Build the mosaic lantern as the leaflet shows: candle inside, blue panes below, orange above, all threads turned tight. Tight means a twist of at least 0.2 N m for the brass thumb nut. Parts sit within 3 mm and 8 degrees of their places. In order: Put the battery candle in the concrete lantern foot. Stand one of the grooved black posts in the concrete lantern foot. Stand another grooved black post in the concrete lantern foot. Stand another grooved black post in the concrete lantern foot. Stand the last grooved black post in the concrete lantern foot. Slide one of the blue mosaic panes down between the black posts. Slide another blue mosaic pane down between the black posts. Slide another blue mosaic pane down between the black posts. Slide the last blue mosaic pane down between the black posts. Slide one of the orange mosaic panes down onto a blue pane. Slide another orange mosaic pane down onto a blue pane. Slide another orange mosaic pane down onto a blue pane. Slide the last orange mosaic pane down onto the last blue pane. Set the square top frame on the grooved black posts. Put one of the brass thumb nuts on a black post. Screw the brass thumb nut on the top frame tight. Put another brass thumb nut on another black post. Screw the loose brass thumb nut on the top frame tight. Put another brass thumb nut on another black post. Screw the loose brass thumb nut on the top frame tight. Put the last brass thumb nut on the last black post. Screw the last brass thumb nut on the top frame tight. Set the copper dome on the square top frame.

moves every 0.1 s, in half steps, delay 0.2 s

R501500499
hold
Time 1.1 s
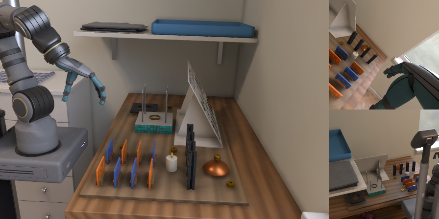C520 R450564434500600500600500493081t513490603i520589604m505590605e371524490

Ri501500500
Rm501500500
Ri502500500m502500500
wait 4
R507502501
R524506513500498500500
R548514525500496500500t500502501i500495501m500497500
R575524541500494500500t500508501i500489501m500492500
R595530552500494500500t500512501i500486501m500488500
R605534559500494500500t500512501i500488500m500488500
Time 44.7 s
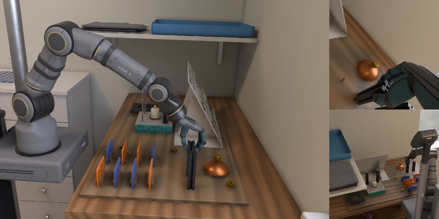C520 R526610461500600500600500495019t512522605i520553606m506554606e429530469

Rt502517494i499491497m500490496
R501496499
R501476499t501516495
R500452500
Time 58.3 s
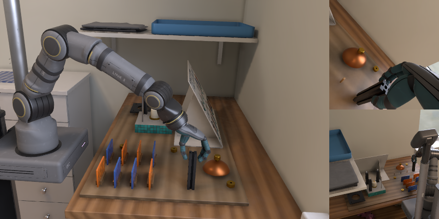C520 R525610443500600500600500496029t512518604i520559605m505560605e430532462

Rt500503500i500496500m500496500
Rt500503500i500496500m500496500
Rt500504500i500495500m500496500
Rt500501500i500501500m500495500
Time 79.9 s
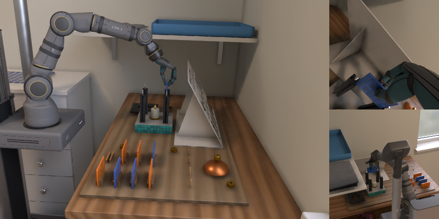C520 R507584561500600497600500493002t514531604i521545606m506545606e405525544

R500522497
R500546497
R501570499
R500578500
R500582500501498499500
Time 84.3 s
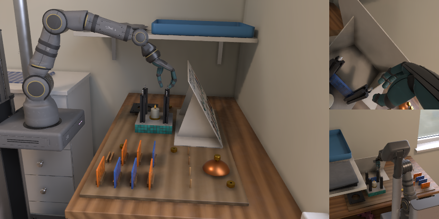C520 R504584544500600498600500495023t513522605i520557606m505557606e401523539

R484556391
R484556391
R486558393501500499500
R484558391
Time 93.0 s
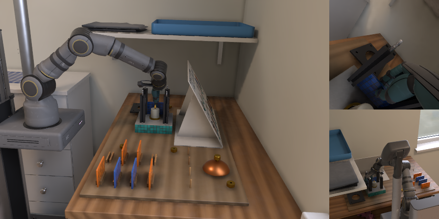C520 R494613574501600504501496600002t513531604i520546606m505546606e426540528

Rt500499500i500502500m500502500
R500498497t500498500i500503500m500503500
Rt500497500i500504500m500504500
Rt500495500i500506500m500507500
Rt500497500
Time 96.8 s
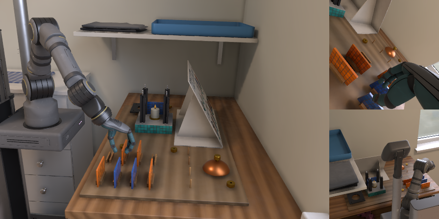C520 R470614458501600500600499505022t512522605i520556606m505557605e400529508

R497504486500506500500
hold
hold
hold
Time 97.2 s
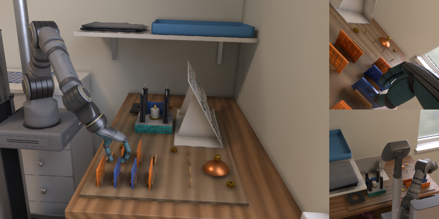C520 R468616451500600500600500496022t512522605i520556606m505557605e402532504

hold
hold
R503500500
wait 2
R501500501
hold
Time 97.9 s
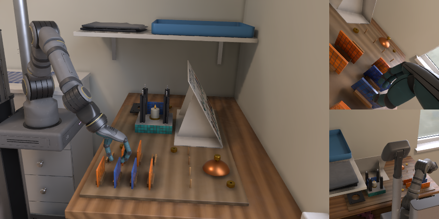C520 R468616451500600500600500496022t512522605i520556606m505557605e402532504

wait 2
R500516500
R501532499t500504500i500496500m500497500
R501540499t500506500i500494500m500495500
R500534500i500494500m500495500
R500522500t500505500i500494500m500494500
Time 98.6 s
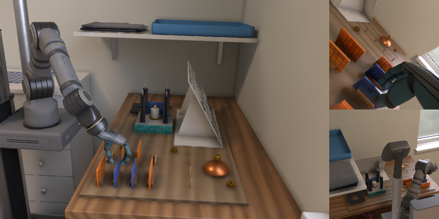C520 R469619451500600500600500496019t513523605i520555606m505555605e402532503

Rt500505500i500494500m500494500
Rt500505500i500494500m500494500
Rt500505500i500493500m500494500
Ri500496500m500494500
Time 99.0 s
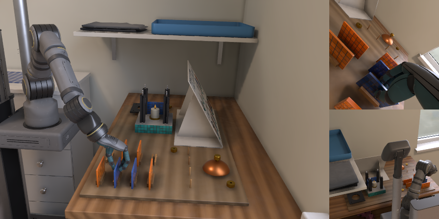C520 R469623451500600500600500496006t513530605i520547606m505548606e403534502

Rt500504499i499497499m500498499
Rt501505498
hold
hold
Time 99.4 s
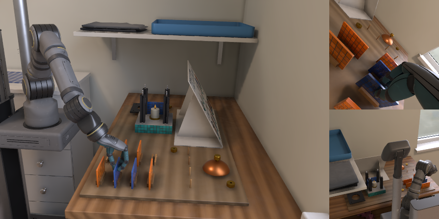C520 R469623451500600500600500496002t512530605i520545606m506545606e403534502

hold
R500474500
R501446504500498500500
R507416521500490500500
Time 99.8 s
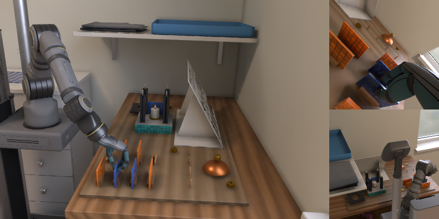C520 R469623451500600500600500496002t513531605i520545606m506546606e403534502

R511404542500480500500
R518404566500470500500
R523414585500460500500
R527428600500454500500
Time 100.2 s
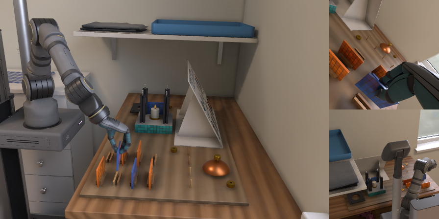C520 R470608456501600500600500504002t513531605i520545606m506546606e401530507

R528438607501450501500
R530446612501448501500
R531452613501446501500
R531458616500446500500
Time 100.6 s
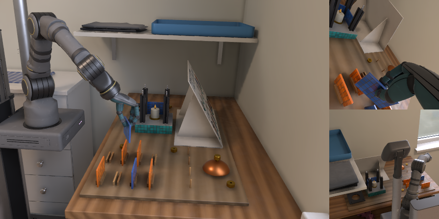C520 R475595475500600500594500533002t513531605i520545606m506546606e398525515

R531462619500446500500
R531464619501446499500
R531468619503444500500
R533468617501444501500
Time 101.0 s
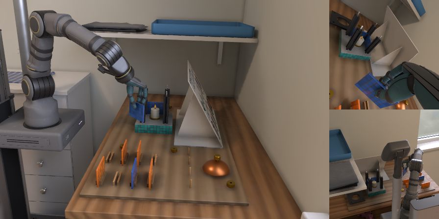C520 R480587497500600499577500563002t513531605i520545606m506546606e398524519

R533470620501444501500
R533470620500444500500
R531472619501444499500
R531474619501444499500
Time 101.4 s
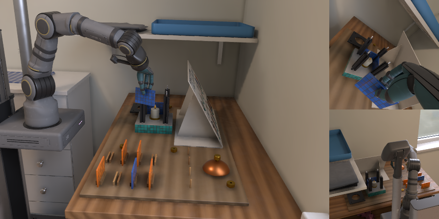C520 R486581519500600500549500587002t513531605i520545606m506546606e402525521

R531476616501446499500
R527484598500456500500
R520494574500468500500
R511500540501482501500
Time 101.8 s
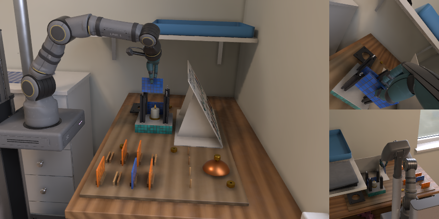C520 R492576541500600500515500599002t513531605i520545606m506546606e412529523

R504500516
R500498500501498499500
hold
hold
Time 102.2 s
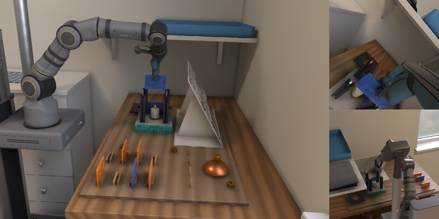C520 R494576549500600500504500600002t513531605i520545606m506546606e418533524

R499516499506502500500
R499532499510504501500
R497538497510504501500
R499532499
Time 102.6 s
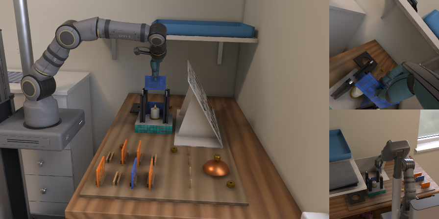C520 R493578549500600502505498600002t513531605i520545606m506546606e417533524

R500524500
R500516500
R500510497
hold
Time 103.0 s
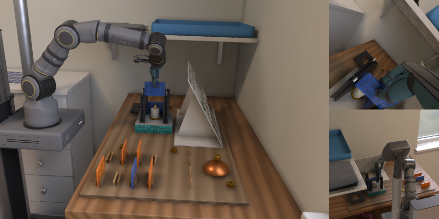C520 R493584549500600505506495600002t513531605i520545606m506546606e417533523

hold
hold
R500498500
hold
hold
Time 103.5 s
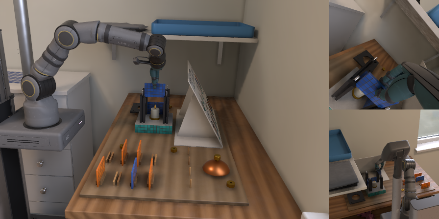C520 R493585549500600505506495600002t513531605i520545606m506546606e417533523

R499498499
hold
hold
hold
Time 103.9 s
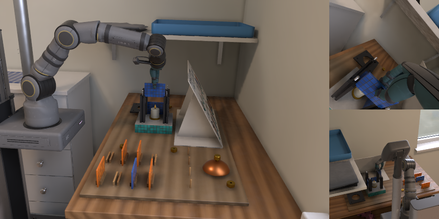C520 R493584549500600505506495600002t513531605i520545606m506546606e417533523

R501522499
R501546499
R500568497
R499576499
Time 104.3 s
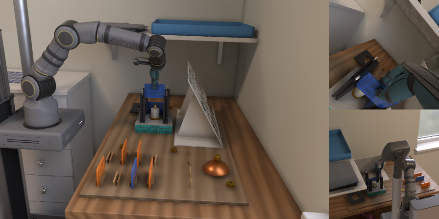C520 R493587549500600505506495600002t513531605i520545606m506546606e417533523

R499580499
R499582499503500500500
R499572499
R499560499
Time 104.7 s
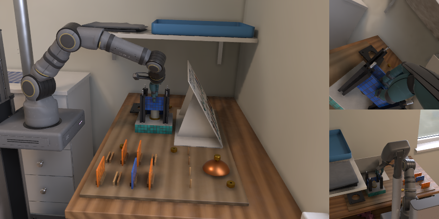C520 R493601549500600506506494600002t513531605i520545606m506546606e419535521

R500542500
R500528500
R500512500
hold
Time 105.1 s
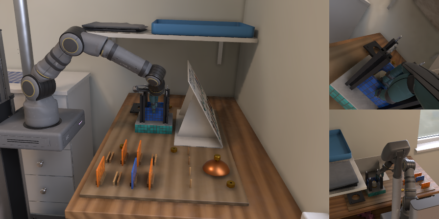C520 R493612549500600507506493600002t513531605i520545606m506546606e422538519

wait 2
Rt500502499i500499499m500499499
Rt501500500i500499500m500499500
Rt500499500i500501500m500501500
Rt500498500i500502500m500502500
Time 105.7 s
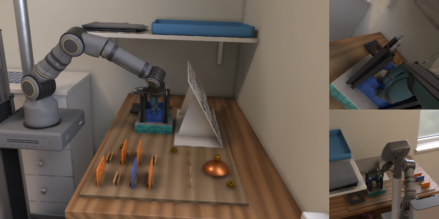C520 R493613549500600507506493600002t513531605i520545606m506546606e422539519

Rt500498500i500503500m500503500
Rt500497500i500504500m500504500
Rt500495500i500508500m500506500
Rt500497500i500506500
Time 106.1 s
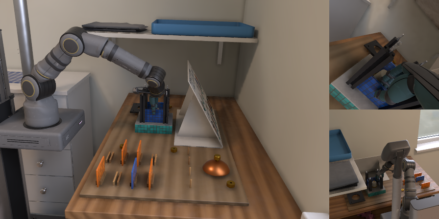C520 R493613549500600507506493600006t513529605i520547606m506548606e422539519

Rt500498500
hold
hold
Ri500499499
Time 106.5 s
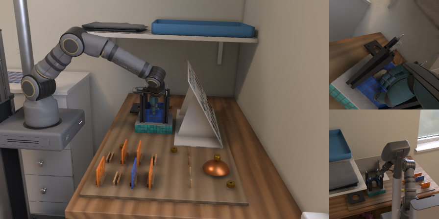C520 R493613549500600507506493600016t513525605i520554606m506554606e422539519

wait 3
R501476499
R500450497
R499418490500504500500
R496402476499510501500t500498500i500503500m500502500
R493410445499526501500t500497500m500503500
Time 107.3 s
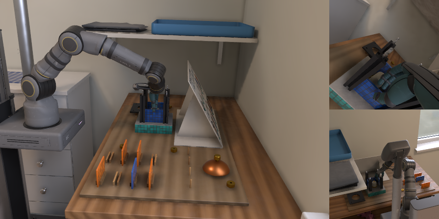C520 R493607548500600507506493600016t513525605i520553605m506554606e421537520

R490434411499540501500
R486472387499550499500
R484502377497554500500
R484522377499556501500
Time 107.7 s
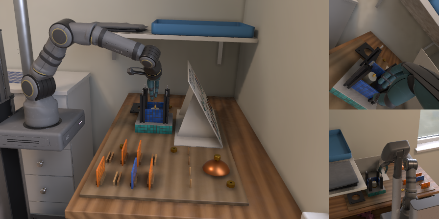C520 R492592537500600506524494597021t513522605i520556605m506556606e414532520

R486530378499556501500
R486536378499554501500
R484536380496554501500
R484536380497554503500
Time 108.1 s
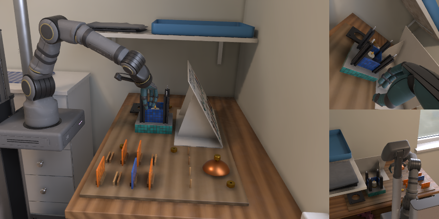C520 R489596514502600504557495582022t513522605i520556605m506557606e407528517

R484536380497556503500
R486536378499556501500
R486536378499556501500
R486536378497554503500
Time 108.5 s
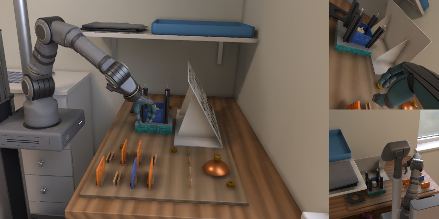C520 R486603491502600502582497557022t513522605i520556605m506557606e405529513

R486536378497554503500
R484536380497554503500
R486534384499554501500
R487530402499546501500
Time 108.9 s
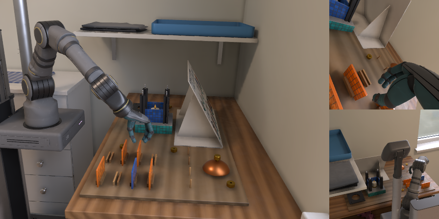C520 R483610468501600501597499524022t513522605i520556605m506557606e406532508

R491522426497534500500
R496512459497520500500
R500504483
hold
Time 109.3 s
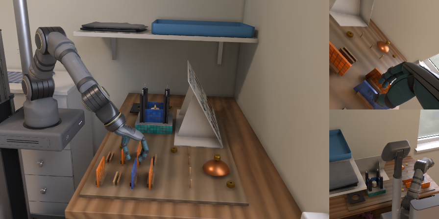C520 R481615451500600500600500497022t513522605i520556605m506557606e408536502

hold
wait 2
R500518500500498500500e510508499
R501534499t500504500i500498501m500496500e513514493
R503542500t500506500i500496500m500494500
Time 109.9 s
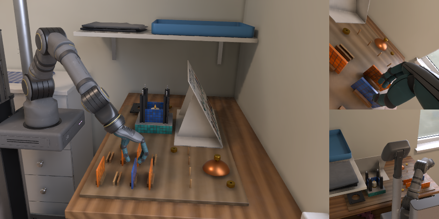C520 R481616450500600500600500495022t513522605i520556605m506557606e408537502

R503534500t500506500i500495500m500494500
R501522501t500506500i500493500m499494500
Rt500505500m499494500
Rt500505500i500494500m500494500
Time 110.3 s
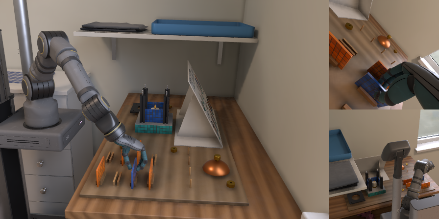C520 R481623450500600500600500496012t513527605i520552605m506551606e410539500

Rt500505500i500493500m500494500
Rt500502499i500495499m500498499
Rt500505498i499498498m500498498
hold
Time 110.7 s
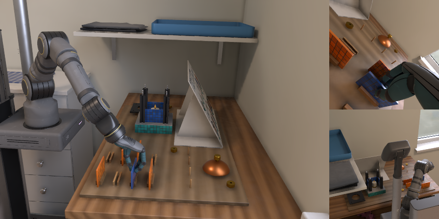C520 R482623450500600500600500496002t513531605i521546607m505546607e410539500

Rt501506498
Ri500500499
R500498500
hold
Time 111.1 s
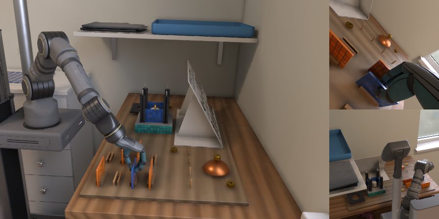C520 R481623450500600500600500496002t513532604i520546605m506546605e410539500

R500494500
R500472500
R500444503
R500412514
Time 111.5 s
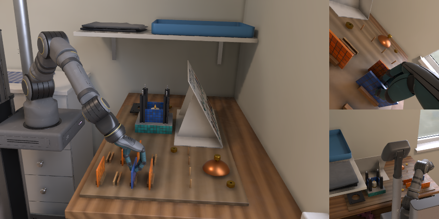C520 R481623450500600500600500496002t513532604i520547605m506546606e410539500

R500392528
R500384548
R500390568
R500406588
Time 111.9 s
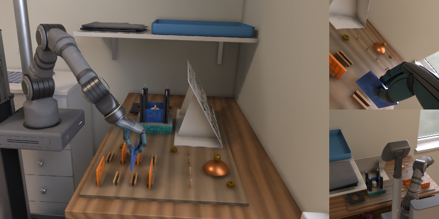C520 R481606453500600500600500496002t513532604i520547605m506546605e407534505

R502418603
R502432612
R502444617
R502454623
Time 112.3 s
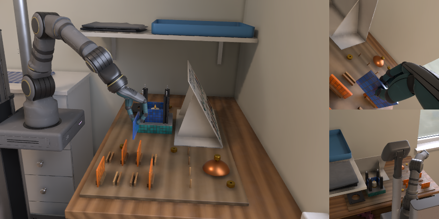C520 R481589470500600500600499496002t513532604i520547605m506546605e400525518

R502462626
R502468629
R502474629
R502476629
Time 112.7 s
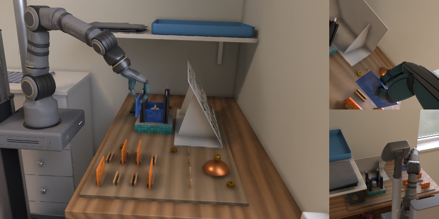C520 R481581493500600499600500496002t513532604i520547605m506546605e389520529

R502480629
R502482629
R502482629
R500484630
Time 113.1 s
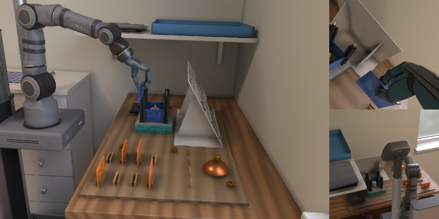C520 R481576518500600499600500496002t513532604i520547605m506546605e381519535

R502486632
R503492630
R502496626
R502508603
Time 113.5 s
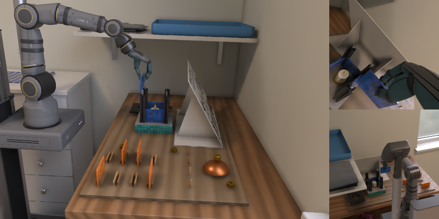C520 R481574542500600499600500496002t513532604i520547605m506546605e377519538

R501516575
R501514538
R501506516
hold
